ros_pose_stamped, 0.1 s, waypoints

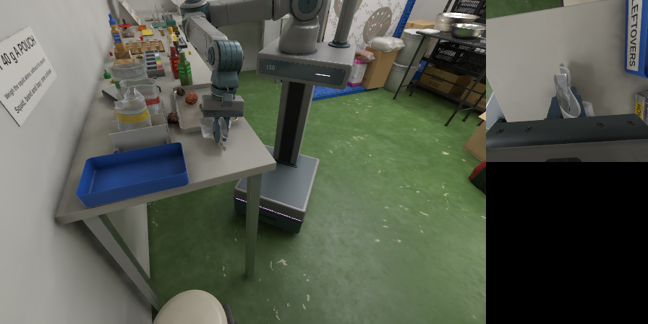R 548 -92 851, 15 -5 -99, 61 -78 13, 10. Base. Camera 1029 191 1236, -69 -30 -66, -40 92 0
pose: {position: {x: 0.5481, y: -0.0917, z: 0.8510}, orientation: {x: 0.941, y: 0.328, z: 0.062, w: 0.048}}
gripper: {position: 0.0102}
base: {forward: 0.0000, left: 0.0000, turn_left: 0.000}

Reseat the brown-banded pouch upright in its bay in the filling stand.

pose: {position: {x: 0.5487, y: -0.0916, z: 0.8497}, orientation: {x: 0.942, y: 0.325, z: 0.064, w: 0.048}}
gripper: {position: 0.0089}
base: {forward: -0.0001, left: 0.0000, turn_left: 0.000}
